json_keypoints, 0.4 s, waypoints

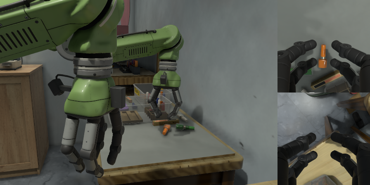R 389 -59 134, -1 0 -100, 17 99 0, 24, tips 18 -20 147, 18 20 147, -18 20 146, -18 -20 146. L 466 338 92, -1 -13 -99, -100 7 0, 24, tips 18 20 146, 18 -20 146, -18 -20 147, -18 20 146. Base. Camera 533 -371 337, -21 95 -23, 97 22 1
{"right": {"points": [389.7, -58.9, 254.2, 385.3, -80.4, 134.2, 392.7, -37.2, 134.2], "thumb": [18.4, -20.1, 146.8], "index": [18.4, 19.8, 146.5], "middle": [-18.4, 20.0, 146.3], "ring": [-18.4, -20.0, 146.3]}, "left": {"points": [467.7, 353.6, 211.5, 444.3, 340.1, 92.4, 488.4, 336.8, 92.4], "thumb": [18.4, 20.2, 146.1], "index": [18.4, -20.1, 146.5], "middle": [-18.4, -19.9, 146.8], "ring": [-18.4, 20.2, 146.3]}, "base": [0.0, 0.0, 0.000]}

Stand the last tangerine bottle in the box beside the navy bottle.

{"right": {"points": [389.8, -58.1, 254.2, 385.4, -79.9, 134.2, 392.9, -36.2, 134.2], "thumb": [18.4, -20.2, 146.8], "index": [18.4, 20.2, 147.0], "middle": [-18.4, 20.3, 146.4], "ring": [-18.4, -20.3, 146.4]}, "left": {"points": [469.2, 347.8, 187.3, 445.8, 335.1, 68.2, 490.0, 331.4, 68.1], "thumb": [18.4, 20.3, 146.1], "index": [18.4, -19.7, 146.4], "middle": [-18.4, -20.0, 146.8], "ring": [-18.4, 20.3, 146.2]}, "base": [0.1, 0.0, 0.000]}
